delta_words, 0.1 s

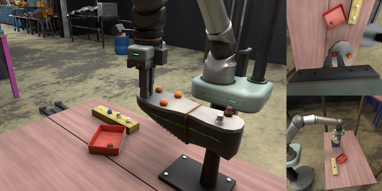R 12 214 517, 0 100 -1, 46 1 89, 15. Base. Camera 430, 1 40 92, 100 -2 0

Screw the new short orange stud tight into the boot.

R right 0 cw 27 close 15 B500500500
